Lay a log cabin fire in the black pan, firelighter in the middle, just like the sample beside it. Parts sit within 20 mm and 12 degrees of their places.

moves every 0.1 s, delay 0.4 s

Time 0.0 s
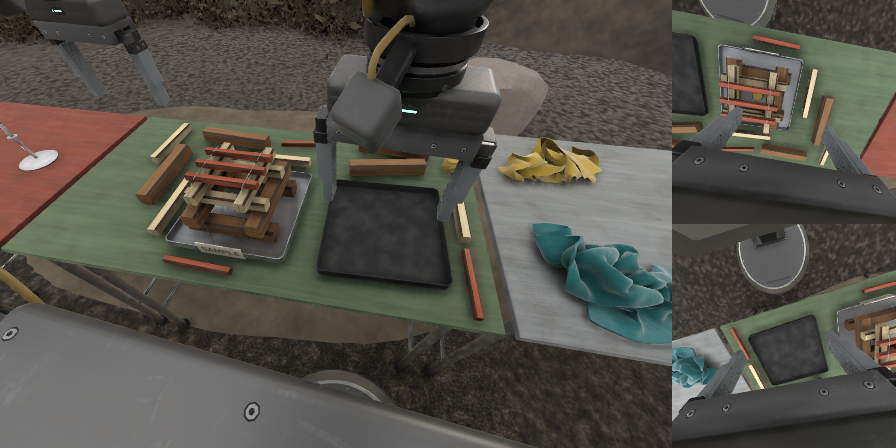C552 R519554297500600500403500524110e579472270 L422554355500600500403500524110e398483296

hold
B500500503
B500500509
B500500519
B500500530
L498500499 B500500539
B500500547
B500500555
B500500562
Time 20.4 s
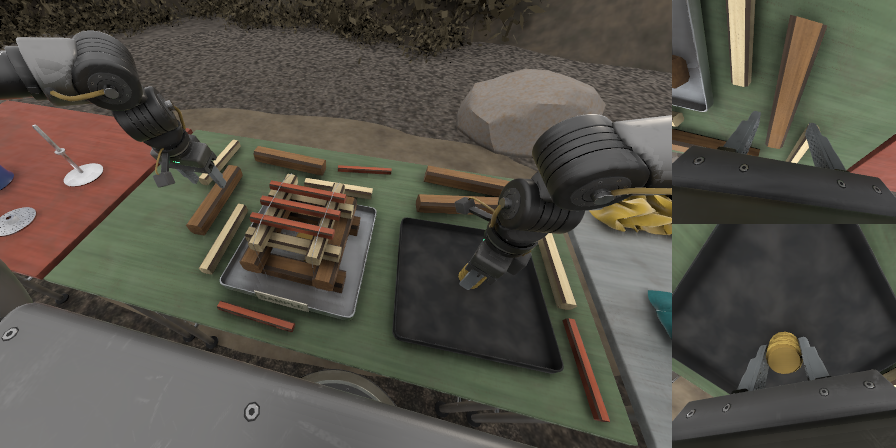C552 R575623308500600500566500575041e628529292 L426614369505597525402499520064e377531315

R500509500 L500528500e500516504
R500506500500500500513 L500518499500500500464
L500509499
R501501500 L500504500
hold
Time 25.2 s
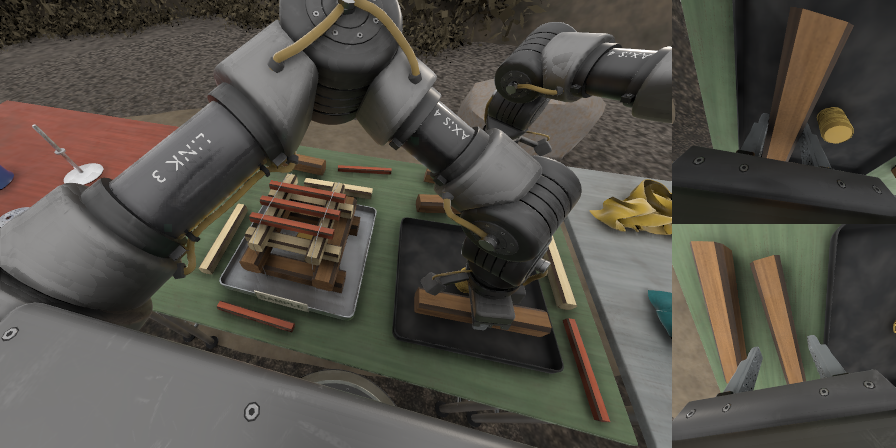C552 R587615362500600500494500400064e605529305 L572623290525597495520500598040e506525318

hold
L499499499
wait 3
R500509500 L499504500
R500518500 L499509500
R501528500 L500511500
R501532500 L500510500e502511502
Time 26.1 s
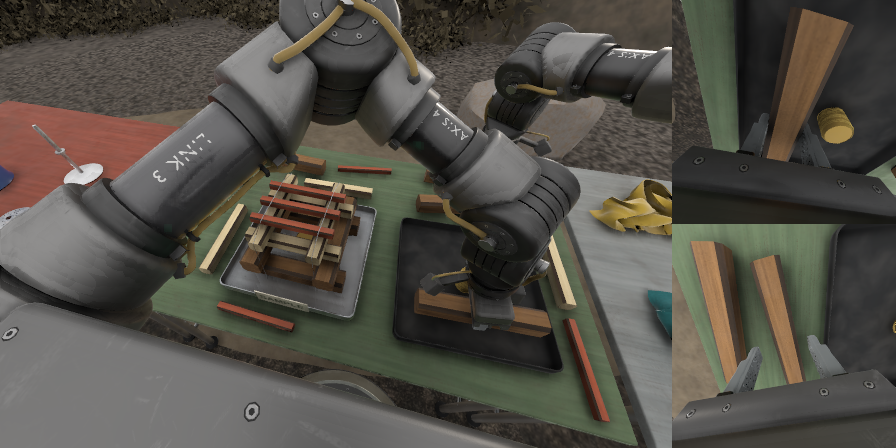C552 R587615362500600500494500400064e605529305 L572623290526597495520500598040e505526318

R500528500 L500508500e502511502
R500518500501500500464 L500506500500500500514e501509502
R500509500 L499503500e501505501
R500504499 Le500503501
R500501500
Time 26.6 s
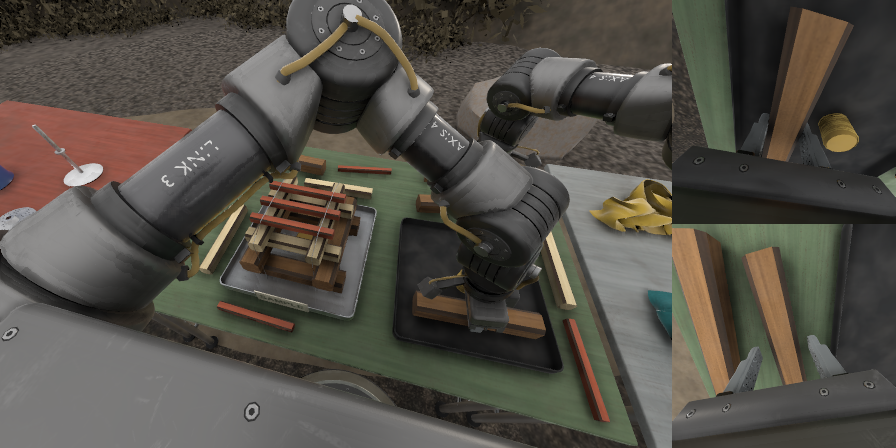C552 R587625362500600499494499400064e606536307 L572627290525597495520500598040e506529319

L500500500
hold
hold
hold
hold
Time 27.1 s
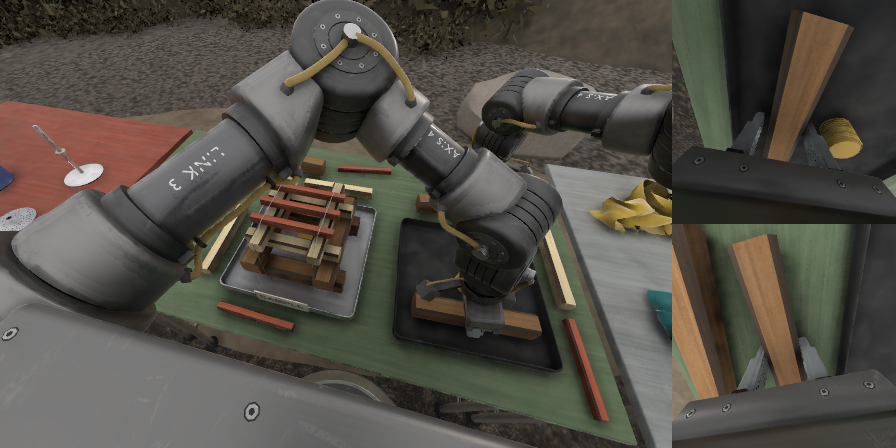C552 R588631362500600500494500400040e607540307 L572629290525597495520500598054e506532320

L500491500
L498480502
L493464508500500501500
R500499499 L485453517500500501510
R499492497 L475451529501501502500e465461510
R498482493 L466458539501501503500e457464513
R494469480500502500500 L460465546501501503500e453471515
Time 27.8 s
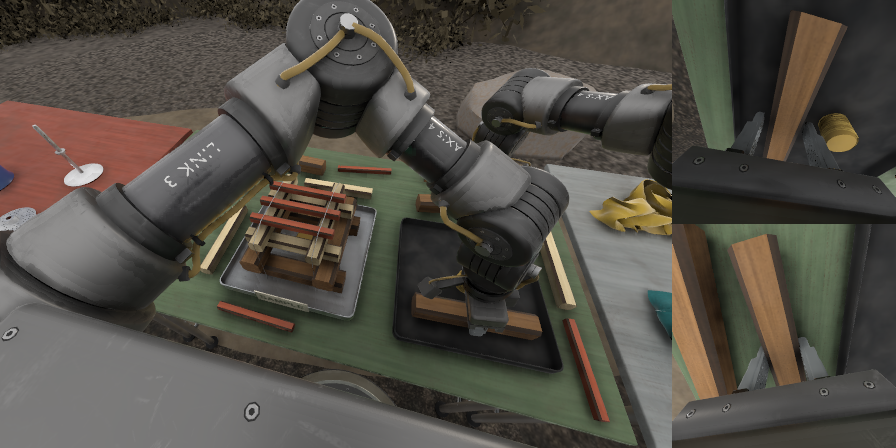C552 R588631362500600500494500400040e606540307 L571625290526597495520500598054e505529320

R490462465500504500500 L457470549500501503500e450477516
R487467448499506500500e529467476 L456475551500502504500
R485480439499507500500e528475476 L456479550501502504500
R486499439499507500500e525491481 L455482553501501504500
R487514449499506501500e519506489 L454484553501501503500
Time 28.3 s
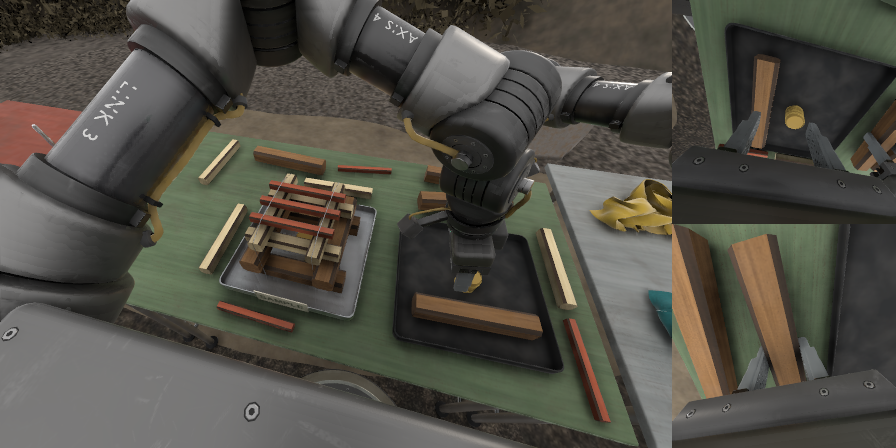C552 R587624359500600501493501400040e610535305 L558603306522597496521499598064e487512325

R491521466499504501500e511512496 L454487554501501503500
R495520482 L454489554501501504500
R498512492499501500500 L453491554501502504500
R499504497 L454492554501502504500
L454495554502501504500
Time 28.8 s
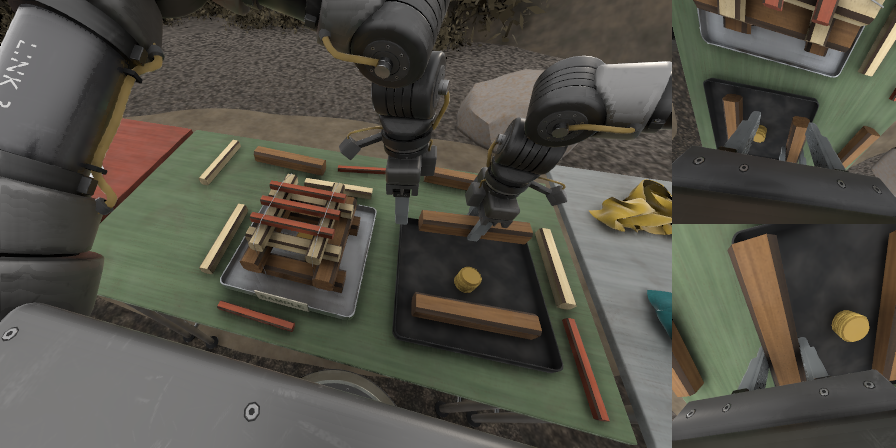C552 R580618332500600501482501402040e623527295 L535592333516599496524500597064e463505331

L453498554502501504500e489499500
L453502554502501504500e493505503
L454506554502501504500e497514509
L454512554501501504500e500524513
L455518553501502503500e506528515
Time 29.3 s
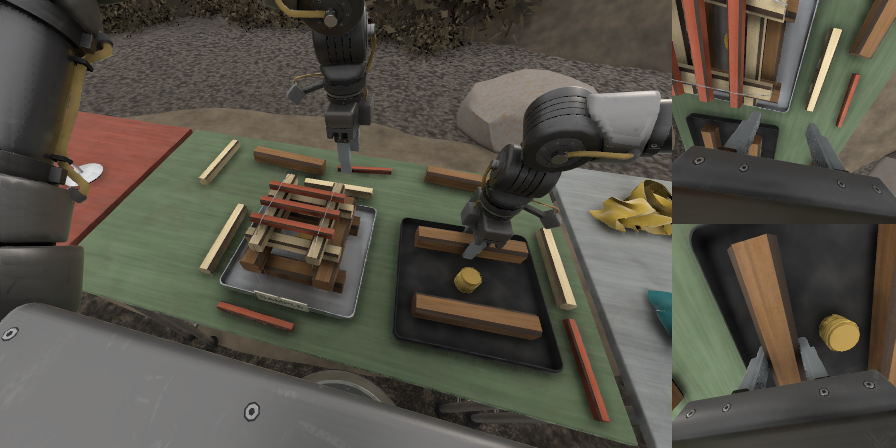C552 R579624327500600500480500402040e625530295 L511588360510599497527500596064e450503332

L458527551502502503500e510535516
L461535547502501503500e516541517
L467543539501501503500e517548516
L474547531501501503500e516548513
L483540521e512539509
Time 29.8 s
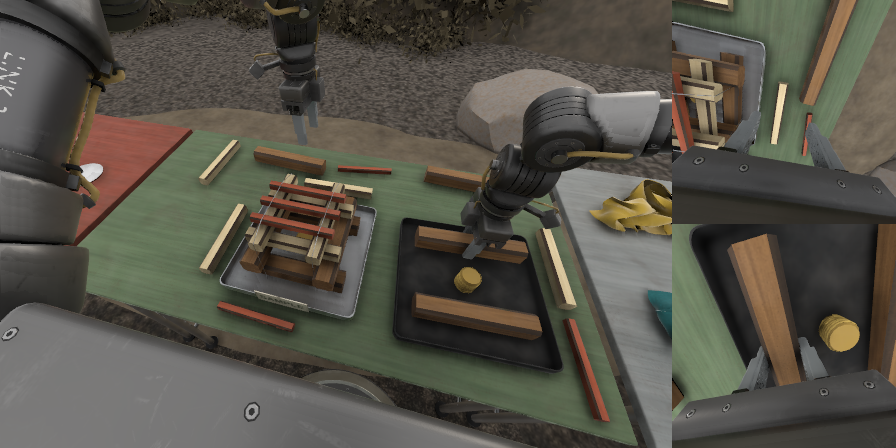C552 R579624327500600500480500402040e625530295 L487592388505600498529500596064e448511336

L490527512e507526505
L497512505e503511502
L500505501501500501500e501504501
Le501501500
hold
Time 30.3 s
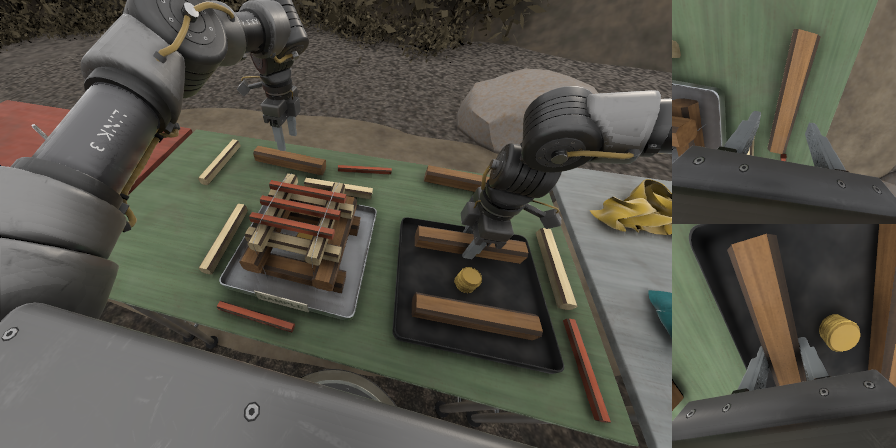C552 R579624327500600500480500402040e625530295 L472610405501600499531501595064e456532343

hold
R500503500 L500508500
R500509499 L500518499e499514503
R500512500 L500528499e499523505
R500511501 L500532500
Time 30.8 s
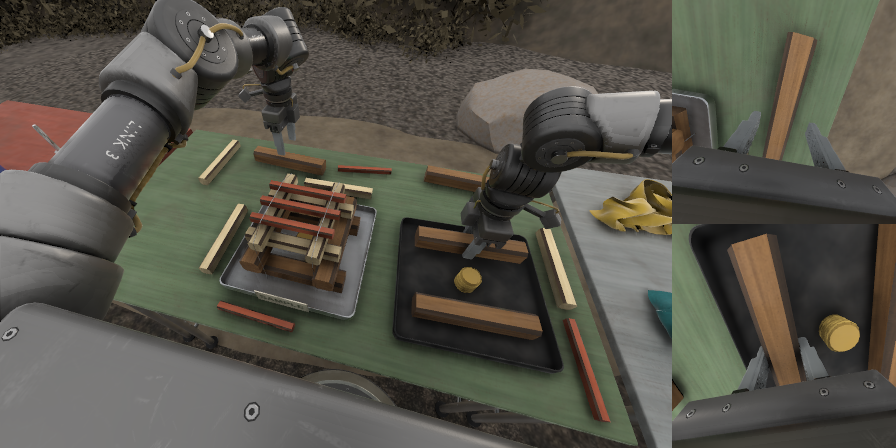C552 R579624327500600500480500402040e625530295 L470615407500600500531500595064e457536344

R500508500 L500528500
R500506499500500500514 L500519500501500500464
L500509500
L500504499
hold
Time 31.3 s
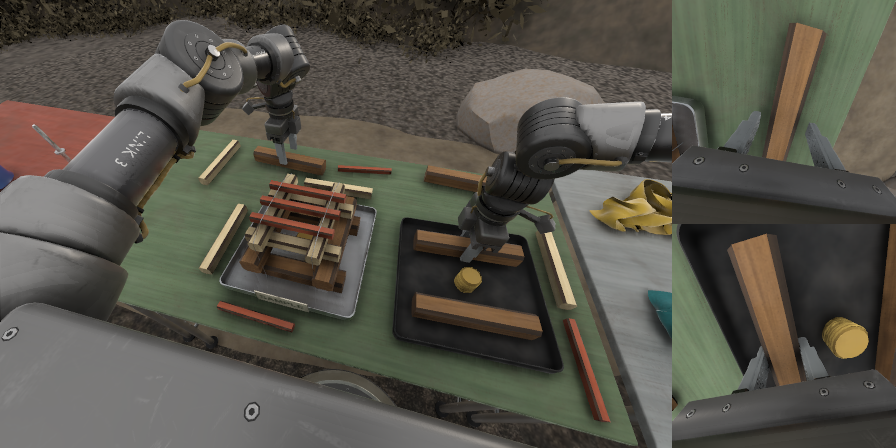C552 R579627327500600500480500402040e624533296 L471623407500600500531500595064e457543345

R500501500
hold
hold
hold
hold
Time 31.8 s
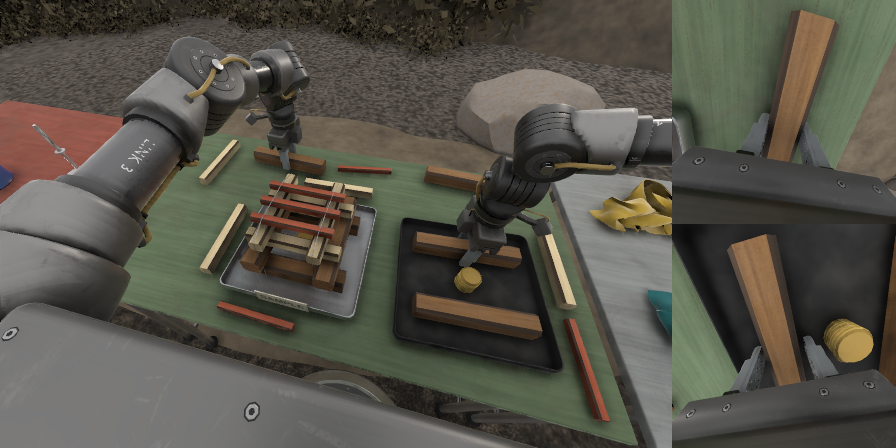C552 R579629327500600500480500402054e625534296 L471630407500600501531499595040e456547345

hold
R500490500 L501492499
R500479501 L503482497500502500500
R502463506501501502500 L506463493500503500500
R504452513501501504510e504470487 L510447488500505500500
R510454529502502507500 L516439481500507500500
R514464546502502511500 L522440475500511500500
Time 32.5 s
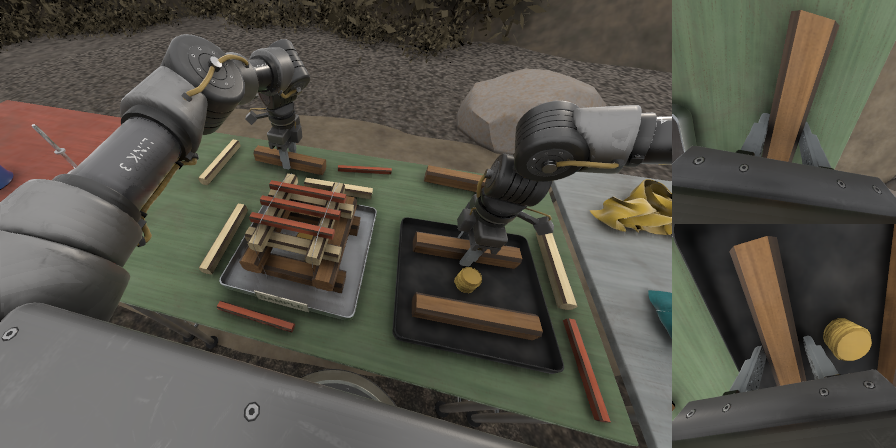C553 R579627327500600500480500402054e625534296 L471629407500600501531500595040e456546345

R518481559503503514500 L528447469499514500500
R520493565504503515500 L534456463499516500500
R521503568505503516500 L540466457499519500500
R521508567505503515500e475522524 L541475453499520500500
R519514563505504514500e464526529 L542483452499521500500e505477488
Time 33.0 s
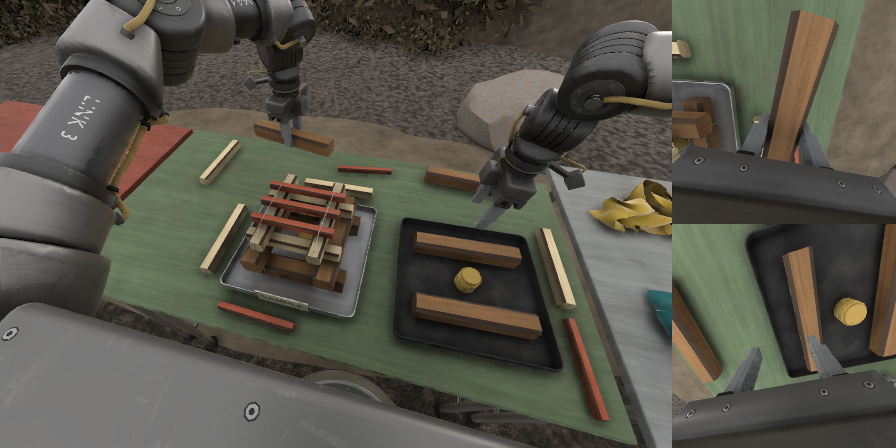C552 R583607342488599502477500403064e627523291 L479602399500600501543499590040e452526342

R518516559504504513500e456531531 L543489452499521499500e511476487
R513516544504503510500 L544495451499522499500e516480488
R509512528503501506500 L546500449499522500500e520487490
R505508514 L546503448500522500500e524493492
L545506449500522500500e528497492
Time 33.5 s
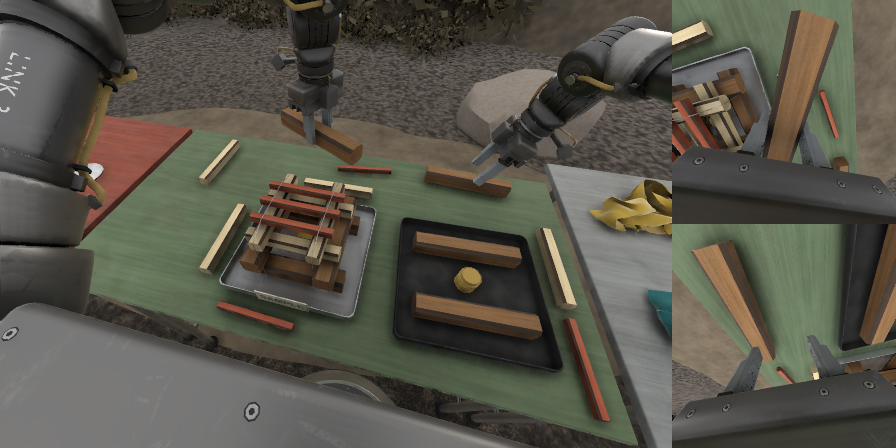C552 R593610374462592510472499404064e617533301 L498588377500600501571500571040e452510336

L545509450499522500500e531500492
L544512451499521500500e534502491
L544516451500521500500e536508493
L544518451500521499500e539512492
L543522452500521499500e541513489
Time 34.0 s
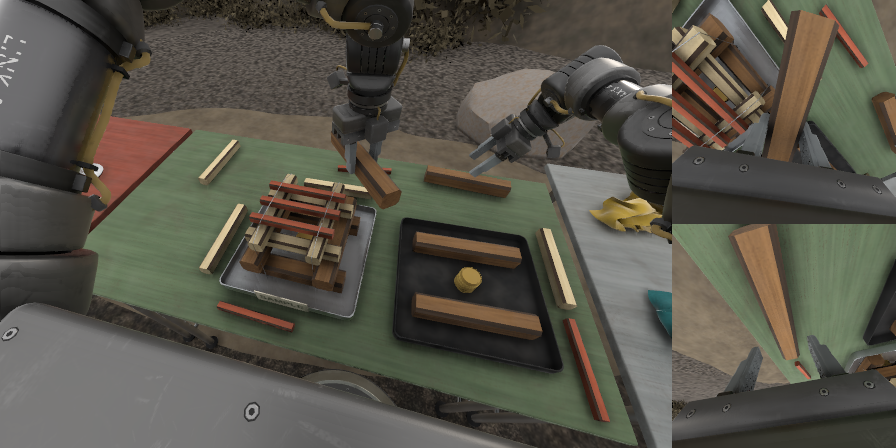C552 R596614385455588513470499404064e603545309 L521590351500600501592500538040e462503330

L541525454499520500500
L537530457499519500500
L533531463500516499500
L524528473500512499500
L514519484500507500500
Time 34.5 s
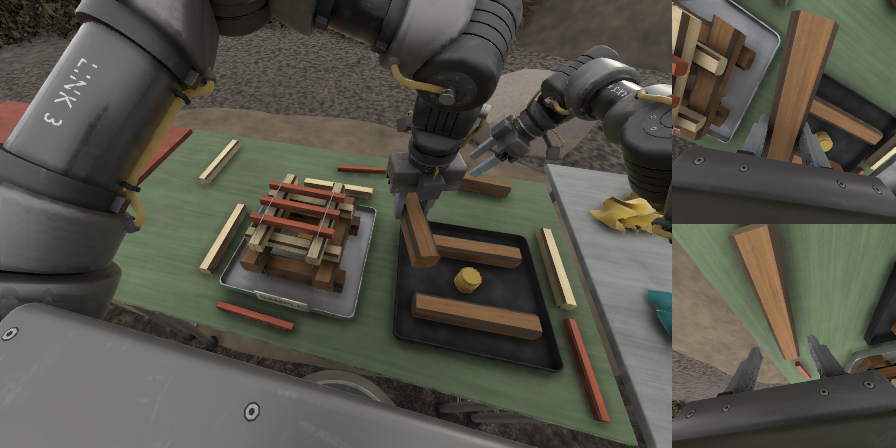C552 R596614385455588513470499405064e603545309 L543599327500600501600500502040e482507326

L506510493500503500500
hold
hold
hold
hold
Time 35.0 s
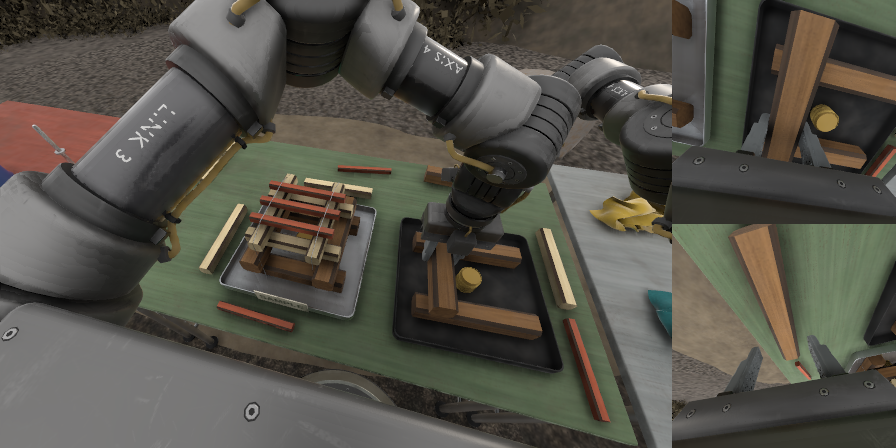C552 R596614385455588514470499405064e603545309 L556613312500600500598500480040e499517320

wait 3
R500499499
hold
R500499499501500500500
hold
hold
R499509500 L500504499
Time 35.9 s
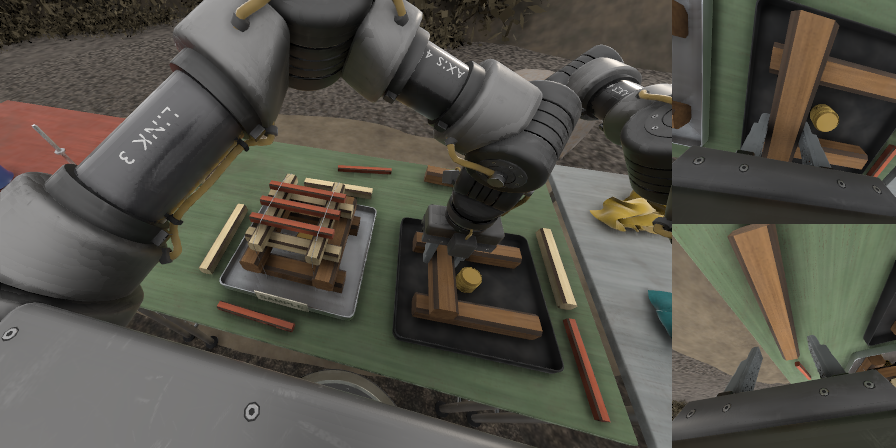C552 R596614385455588513470499405064e604545309 L556613312500600500598500480040e500517320

R499519500 L500509500
R500529500 L500512500
R501533501 L500510500
R500528500 L500508499
R500518500500500500464 L499506500500500500514
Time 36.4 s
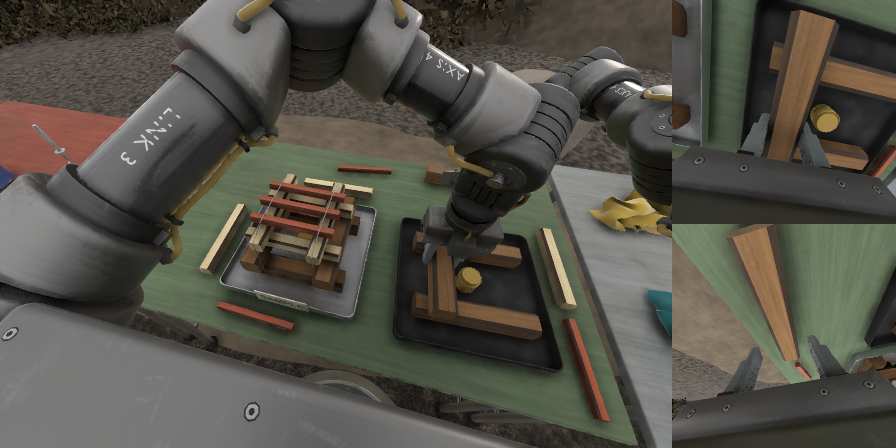C552 R596616385455588514470500405064e605545309 L556614312500600500598500480040e500518320

R500508500 L499503500
R500505500
hold
hold
hold
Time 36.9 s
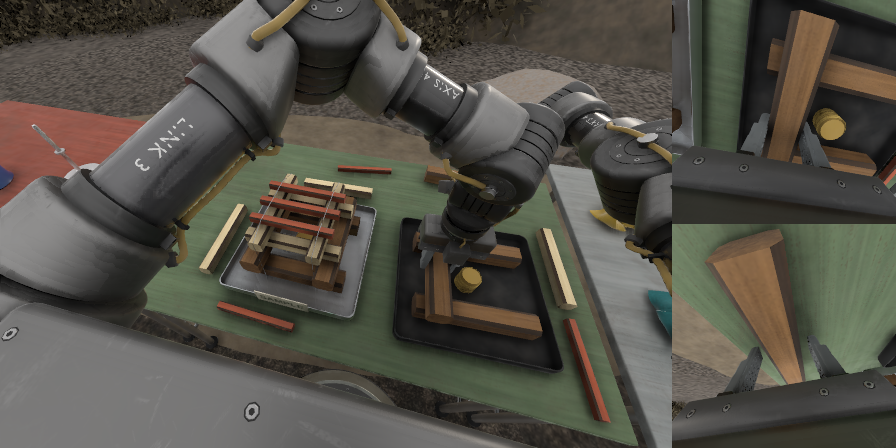C552 R597629385455588514470500404059e603555310 L556619312500600500598500480043e501521321

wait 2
R500493497500498500500 L500492500
R499485492500496500500 L499480501
R498470483500490500500 L495462503
R497460471500484500500 L488450507501500499496e480462495
R497457460500477500500 L475446517503501499500e467458499
R496462453500473500500 L461453525504501499500e456463505
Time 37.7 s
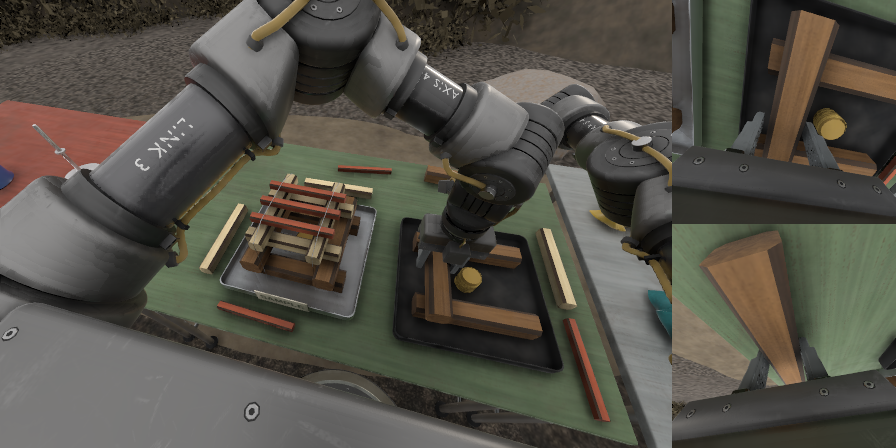C552 R596629384455588513471500404040e603555309 L556618312500600500598500480054e501521320

R496470449499471500500 L451465533505501499500
R496475448499470500500e513464483 L445475538505501499500
R496479446499469500500e508471486 L443483540505501499500
R497481446500469501500e507476487 L442488540505500499500
R498485447499469501500e506480488 L442493540506500499500
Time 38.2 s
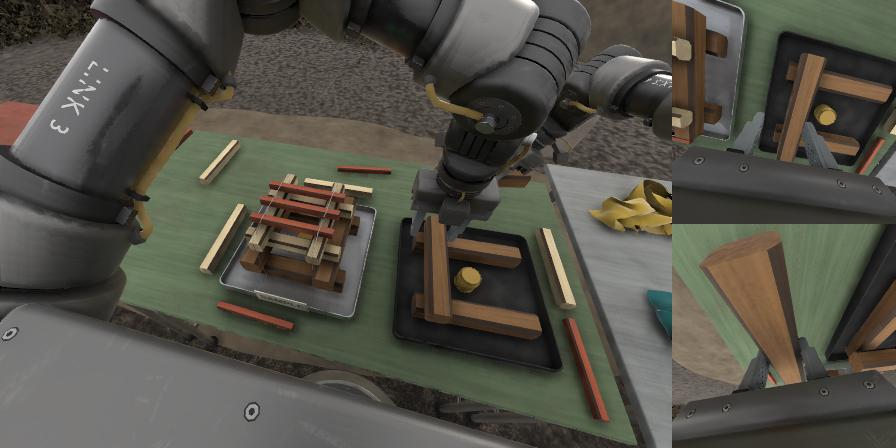C552 R595612370453588500501501400040e614535303 L547596319501600504598499479054e487504321

R498488447499469500500e507483488 L442496540506501500500
R498491446499468500500 L441498541506501500500
R498495446499468500500 L441500540506501499500
R499501447499468500500 L441501540506501499500e444506500
R499508448500469500500 L441503541506501499500e446508498
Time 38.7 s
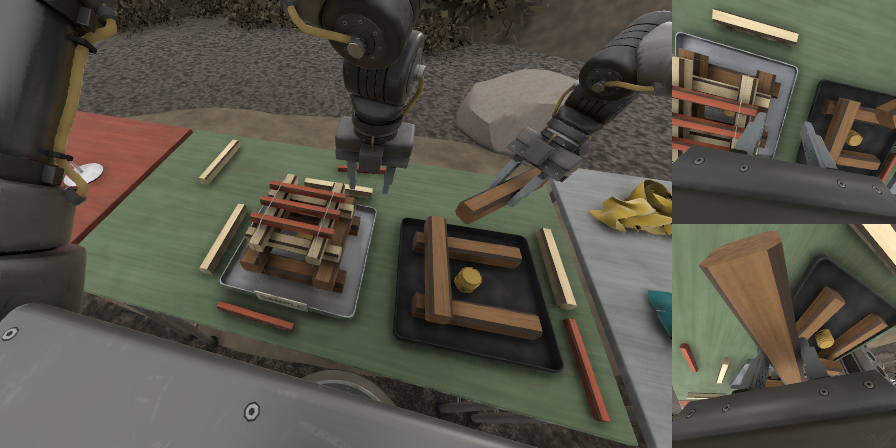C552 R594602343460588476552501415040e620520295 L518587339504599513598499478050e457496326

R499519453500472500500 L442504541506500499500e448511496
R500527460499476500500e511513499 L442507541506500499500e449516496
R500526473499484500500e509519503 L442509541506501499500e450522496
R500519485499491500500 L442510541506501499500e450529497
R500509494500496500500 L443512540506501499500
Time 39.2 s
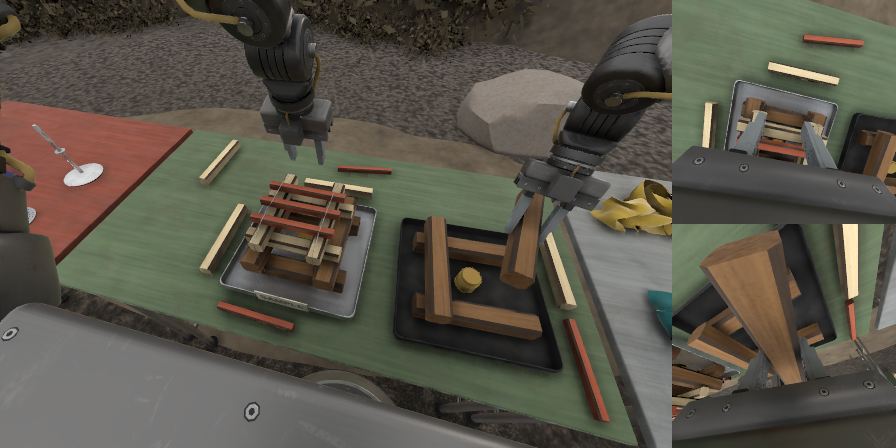C552 R593602316479589458589500455040e624512288 L488587360506597522597499476050e429498328

L442514540507501498500e456535495
L443517539507501498500e461534493
L444520538506500499500
L447524538506500499500e474533495
L449528537506501499500e477535496
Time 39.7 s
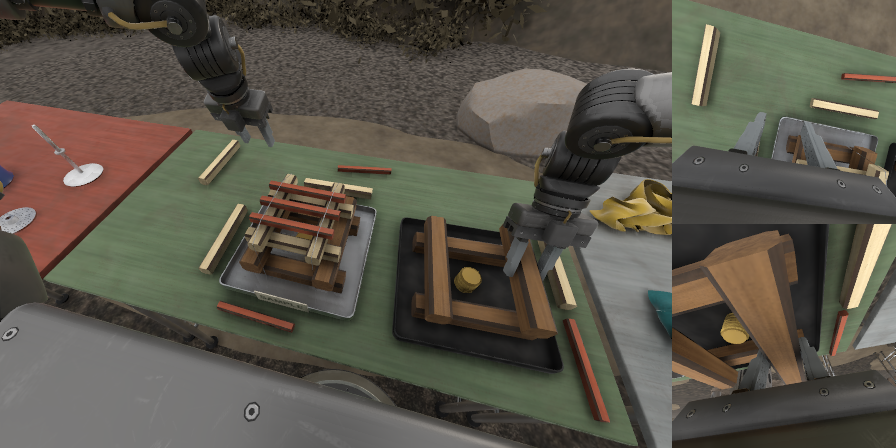C552 R593613303491588454598500480040e627517288 L459592380509594532597500474050e403510326

L453534533505501499500
L459537528504500499500
L473530520504500499500
L484521512
L495509506
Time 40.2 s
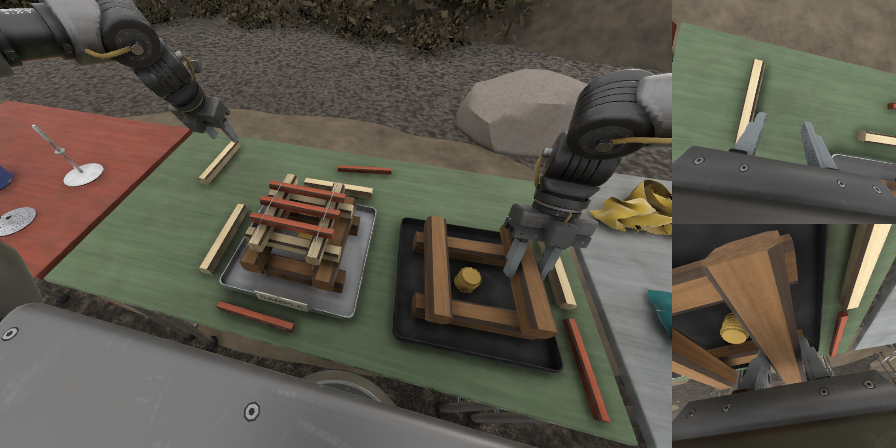C552 R593612303491588454598500480040e627517288 L430603400512591541596500473050e387527323

hold
hold
L501500499
hold
R500502500 L500505500
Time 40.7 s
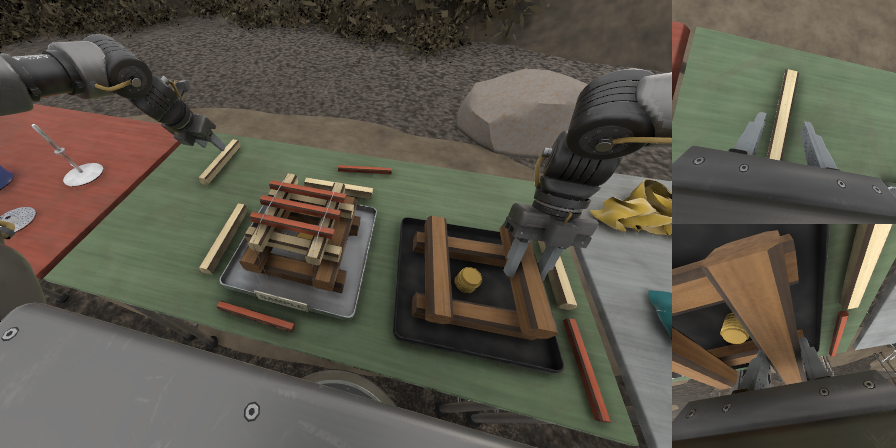C552 R593612303491588454598500480040e627517288 L417616409513588545596500472050e384537323

R500507500 L500513500
R500510500 L500522500
R500511500 L501527500
R500509500 L501526500
R500507499 L500519500
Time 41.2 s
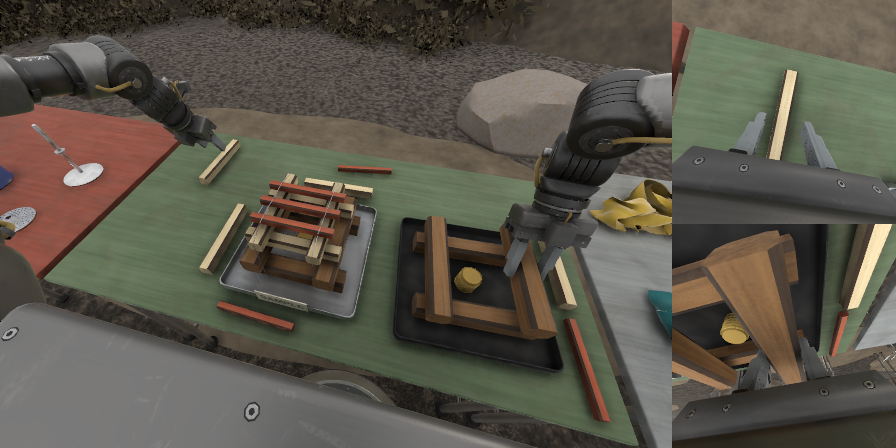C552 R593613304491588454598500480040e627517288 L417617409513588545596500472050e384537323

R500504499 L500511499
L500504499
hold
L500500500
R500501500500500500514 L500500500500500500464
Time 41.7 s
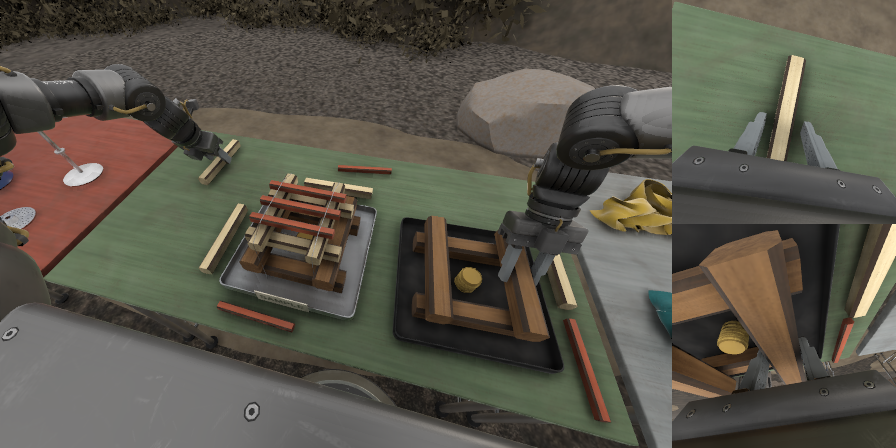C552 R593618303491588454598500480040e627521289 L417629409513588545596500473050e385543325

hold
L500501500
hold
L500500500
hold
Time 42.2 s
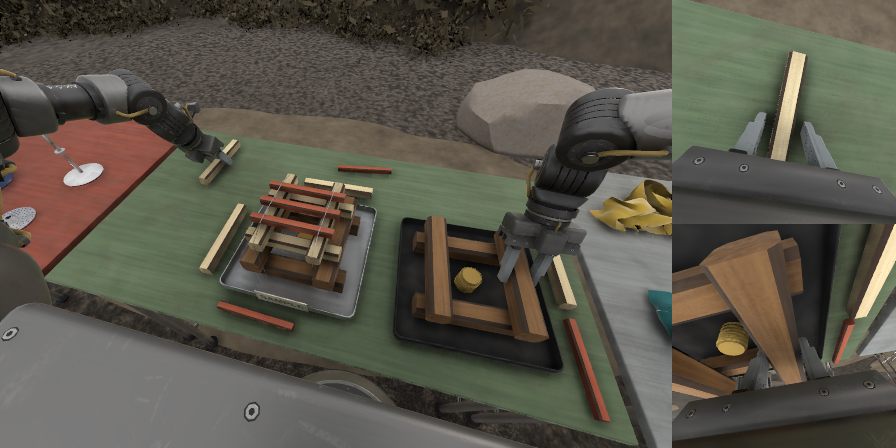C552 R593618303491588454598500480047e627521290 L417630409513588545596500473048e385544325

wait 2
R501491500 L504493498500502500500
R501480500 L509484495500504500500
R505463500502500500500 L520470489500507500500
R511452501504500499500 L531460484500511500500e498476494
R525456503508501498500 L542457478500515500500e500474495
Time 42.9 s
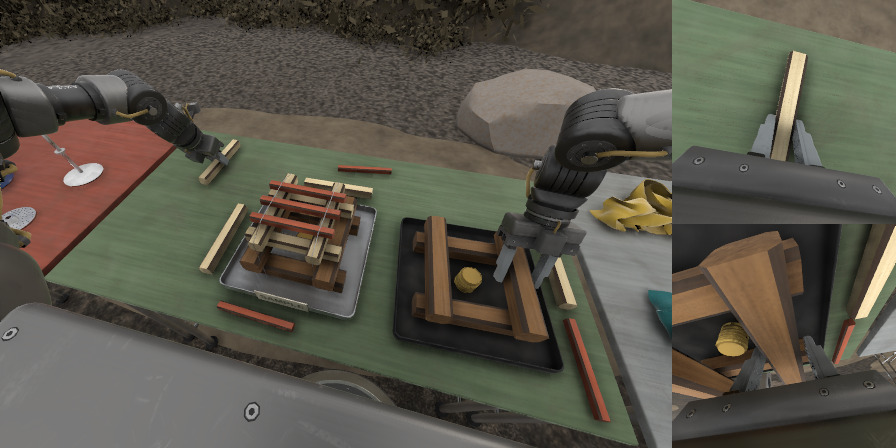C552 R593618303491588454598500480054e627522290 L417630409513588545596500472025e385544325

R539470505513501497500 L549461474500518500500e503477497
R554490508518501497500 L553468472499520500500e506482500
R562505511520501496500 L556471471499521500500e509482502
R563516511521501495500 L558473470500521499500e512482504
R557522509519500495500e536525462 L557476469500521500500e516483506
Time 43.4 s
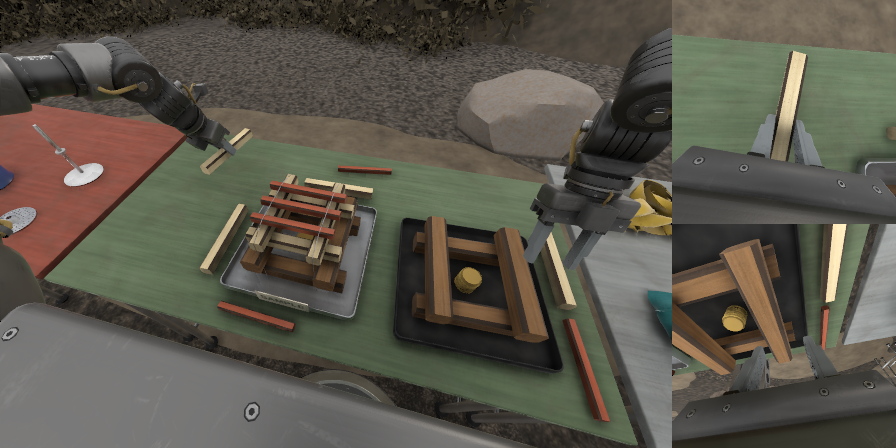C552 R601600305492592462598500479054e630510281 L432614402521588542589500455025e384536323

R541521506514500496500e528526472 L557479469500522500500e519484508
R526517505509501497500 L558481469499522500500e523484510
R512509503 L558483469499522499500e526485511
R503503501502500499500 L557485468499522499500e528487512
L557485468500522499500e531486512
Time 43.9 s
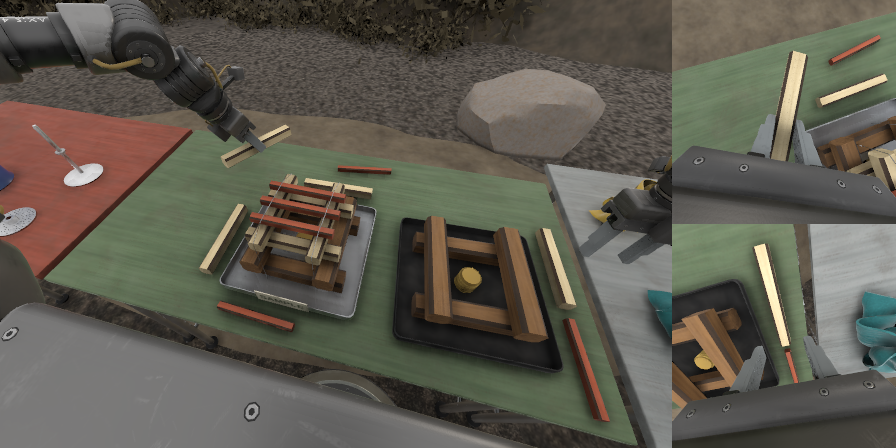C552 R629604309498600494598501478054e647512260 L460600386534588532567501426025e389526324

L558486467500522500500e535486512
L558487467500522500500e539488512
L558489467500522500500e541489511
R500500500 L558490467500523499500e544490510
L557492468500522499500e547492509
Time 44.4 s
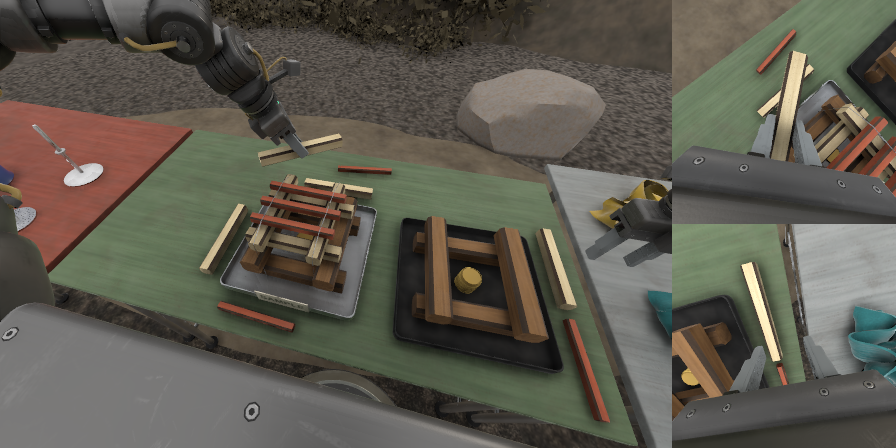C552 R634607310500600500597500477054e651517255 L490592370544588516534500406025e403519330

L557493467500522499500e550494508
L558495466500520500500e553495506
L559498467500513500500e555497503
L560500468e555498500
L560503468e555501497
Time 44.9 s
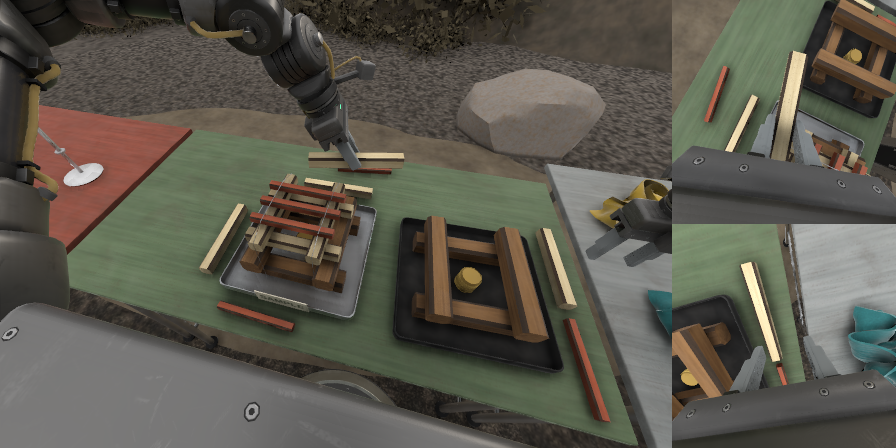C552 R634607310500600500597500477054e651517255 L519586353547588498495500400025e425513335

L559507468e557504495
L558514469e557509493
L555520471
L549528474
L542532478
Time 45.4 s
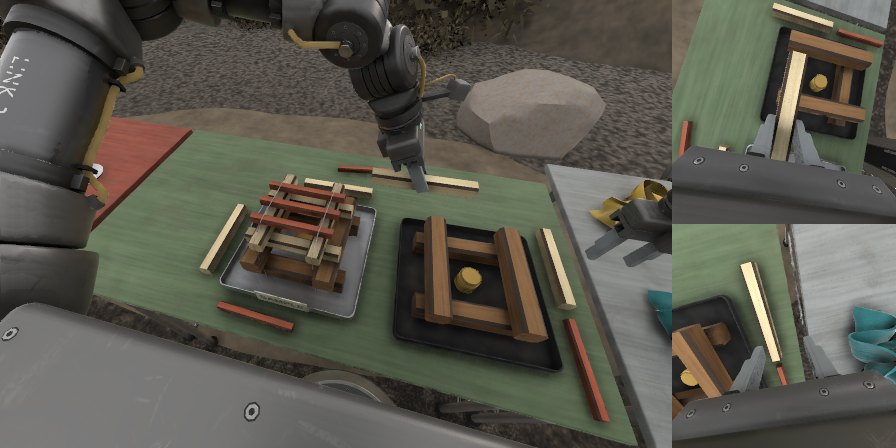C552 R634608310500600500597500477054e651517255 L550587337546588490480500402025e453511336

L528528485
L517520491
L507509498
L501503500
hold
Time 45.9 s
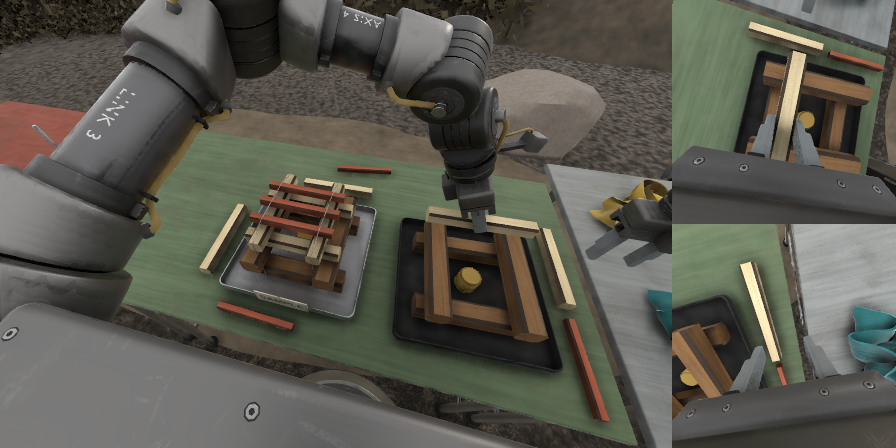C552 R634608310500600500597500477054e651517255 L575599323546588490479500402025e481519332

hold
hold
L499504500
L499509500
L499512500
L500511500
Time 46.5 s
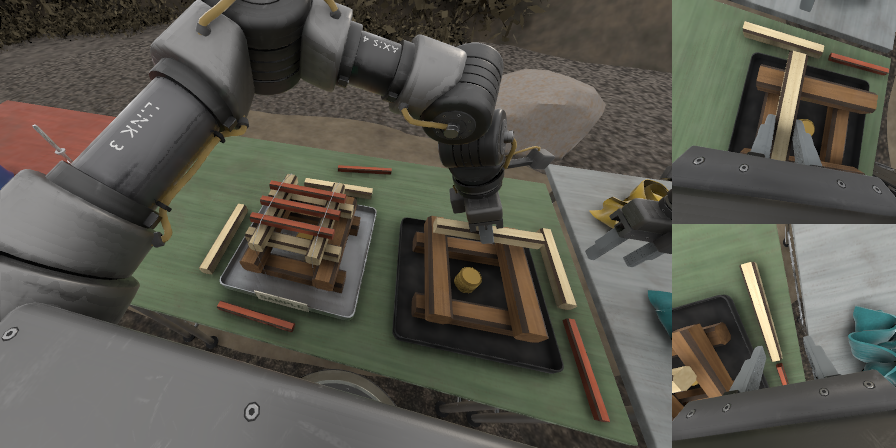C552 R634608310500600500597500477054e651517255 L578603322546588491480500402025e486523331

L500509500
L500506500500500500515
L499503500
hold
hold
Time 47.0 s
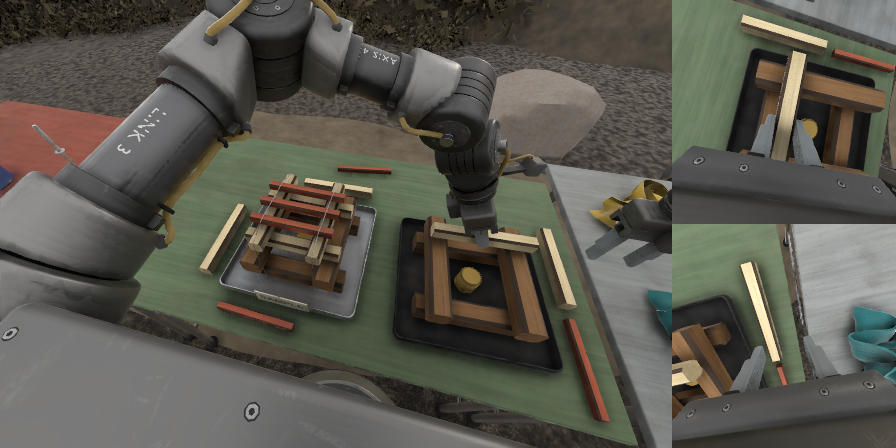C552 R634608310500600500597500477054e651517255 L578607322546588491480500402025e487526332

hold
hold
R497504504500500500496e500507506 L500491501
R493509509e500512512 L498482502
R487516516e496514521 L490475509
R483519520e491510526 L479474516500500500510
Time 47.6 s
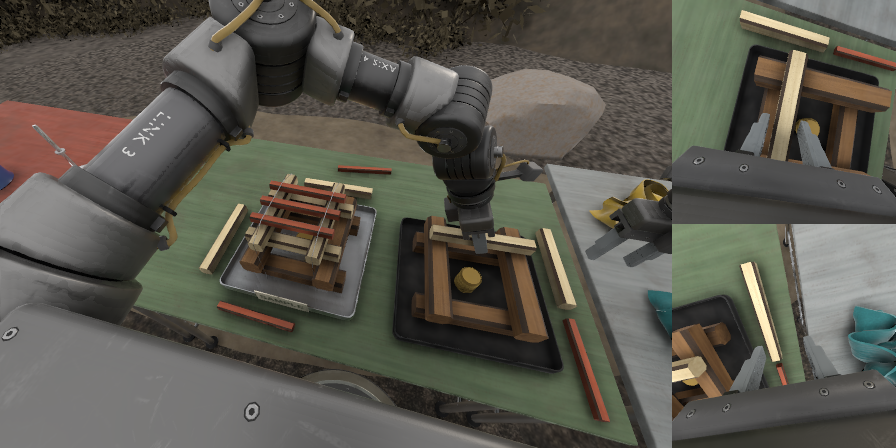C552 R634608310500600500597500477054e651517255 L578609322546588491480500402040e487527332

R486519517 L464480529
R491515510 L453490538499501500500
R497509503 L447500543
L446505543
L446510542e452503510
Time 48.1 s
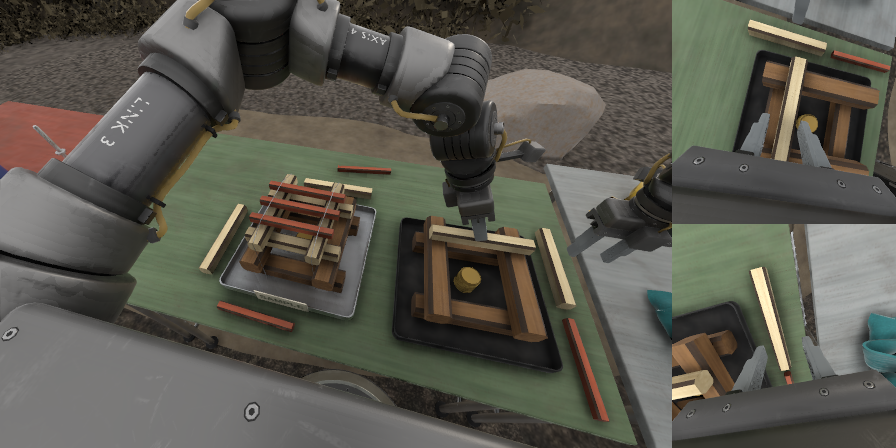C552 R629613316500600500597500477050e649522263 L574601325546588491480500402040e481522333

L446511543
L447513543500501500500
R500500500 L447515543
L448517542
L448518542
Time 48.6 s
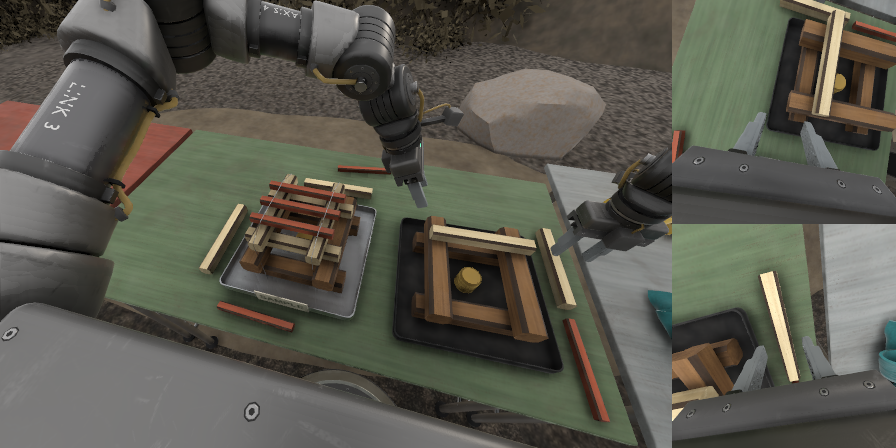C552 R627618318500600500597500477050e648524266 L548600346546588490479500402050e456521340

L452520539
L457520535
L470519525
L484516514501501500500
L494509505
